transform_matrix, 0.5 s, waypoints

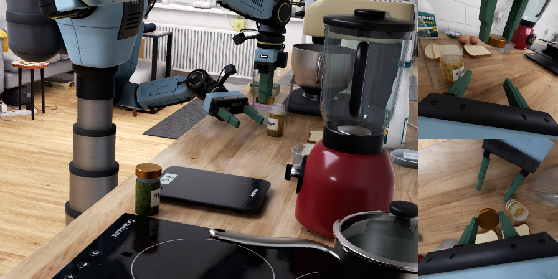R 489 -59 1028, 0 -1 -100, 1 100 -1, 45. L 445 -33 952, 78 -57 -26, -58 -81 1, 72. Camera 770 -1604 1368, -25 93 -28, 96 28 7
right matrix: -1.000 0.012 0.003 0.489 0.012 1.000 -0.005 -0.059 -0.003 -0.005 -1.000 1.028; gripper: 0.045
left matrix: 0.217 -0.583 0.782 0.445 -0.141 -0.812 -0.566 -0.033 0.966 0.013 -0.259 0.952; gripper: 0.072

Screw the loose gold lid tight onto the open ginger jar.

right matrix: -1.000 0.000 0.005 0.492 0.000 1.000 0.001 -0.097 -0.005 0.001 -1.000 1.013; gripper: 0.035
left matrix: 0.212 -0.620 0.756 0.443 -0.150 -0.785 -0.602 -0.045 0.966 0.014 -0.259 0.948
